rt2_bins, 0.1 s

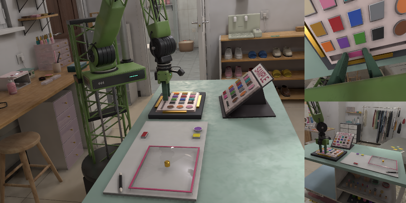R 660 108 30, -1 0 -100, 78 -63 0, 41. Base. Camera 1817 -479 495, -86 38 -34, 43 90 -10

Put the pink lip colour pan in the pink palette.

0 128 128 132 128 128 128 153 128 128 128
